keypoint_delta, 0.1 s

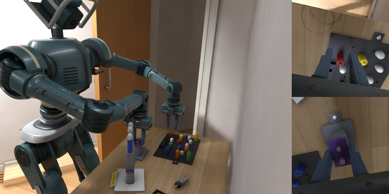R -19 524 920, 0 100 0, -93 0 36, 31. L 152 532 1100, 0 100 -1, 92 0 -40, 30. Base. Camera 596, 1 32 95, 100 -3 0

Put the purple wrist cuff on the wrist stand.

R500503500471499511529499489 B500500500
